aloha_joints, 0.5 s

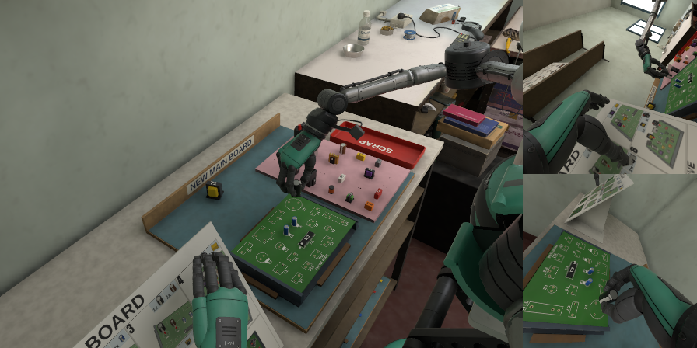R joints 79 42 -87 95 95 -46 -27, 498 -34 113, 0 5 -100, 30 95 5, 16, tips 16 32 124, 23 63 125, 6 63 125, -10 42 56, -22 42 51. L joints 107 119 -123 117 2 41 42, 396 362 220, 74 -33 -59, -27 65 -71, 96, tips 15 12 123, 21 -106 124, 4 -106 125, -13 -107 122, -28 -104 102. Torso joints 275. Base. Camera 106 604 765, 48 -61 -63, -80 -60 -3
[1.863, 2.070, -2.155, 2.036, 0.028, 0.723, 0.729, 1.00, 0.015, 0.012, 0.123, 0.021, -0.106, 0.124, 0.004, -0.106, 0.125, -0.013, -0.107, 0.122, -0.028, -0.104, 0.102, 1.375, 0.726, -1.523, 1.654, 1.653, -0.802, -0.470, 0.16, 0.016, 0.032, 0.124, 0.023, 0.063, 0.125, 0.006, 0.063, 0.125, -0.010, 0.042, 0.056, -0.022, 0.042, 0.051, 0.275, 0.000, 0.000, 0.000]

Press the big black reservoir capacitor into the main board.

[1.863, 2.071, -2.155, 2.037, 0.028, 0.724, 0.729, 1.00, 0.015, 0.012, 0.123, 0.021, -0.106, 0.124, 0.004, -0.106, 0.125, -0.013, -0.107, 0.122, -0.028, -0.104, 0.102, 1.424, 0.499, -1.625, 1.743, 1.008, -0.808, 0.535, 0.01, 0.018, 0.057, 0.114, 0.022, 0.050, 0.121, 0.005, 0.051, 0.119, -0.011, 0.042, 0.056, -0.021, 0.041, 0.051, 0.276, 0.000, 0.000, 0.000]
